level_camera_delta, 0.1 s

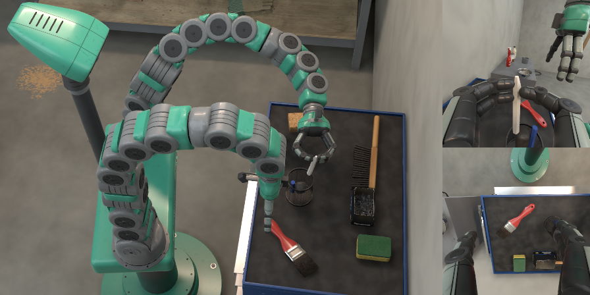R 51 1476 865, 0 100 0, 12 0 99, 126, tips 0 -75 146, 12 74 147, -12 74 147. L 184 1478 999, -4 14 -99, -100 -7 3, 6, tips 0 13 129, 12 -10 131, -12 -10 131. Camera 2661, -4 81 58, 100 5 0

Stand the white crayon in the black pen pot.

R500500500 L500501501500500499494t500490494i500509495m500510495
